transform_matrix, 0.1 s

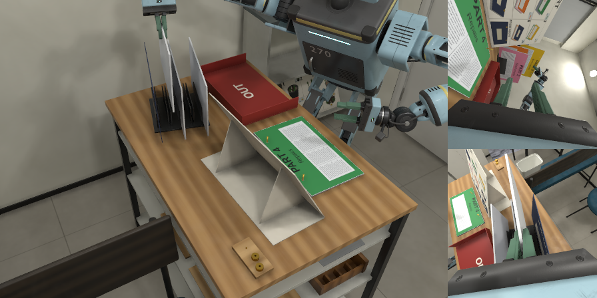R 656 -397 338, 41 45 -79, 76 -65 2, 5. L 462 193 165, 44 -89 3, 3 5 100, 40. Base. Camera 1614 572 1020, -60 -45 -66, -60 80 0
right matrix: 0.507 0.759 0.409 0.656 0.608 -0.651 0.454 -0.397 0.611 0.018 -0.792 0.338; gripper: 0.005
left matrix: 0.895 0.029 0.445 0.462 0.443 0.053 -0.895 0.193 -0.049 0.998 0.034 0.165; gripper: 0.040
base: 0.000 0.000 0.000

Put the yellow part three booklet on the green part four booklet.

right matrix: 0.484 0.765 0.425 0.659 0.618 -0.643 0.453 -0.378 0.620 0.044 -0.784 0.388; gripper: 0.000
left matrix: 0.916 -0.086 0.393 0.477 0.402 0.154 -0.903 0.167 0.017 0.984 0.175 0.200; gripper: 0.038
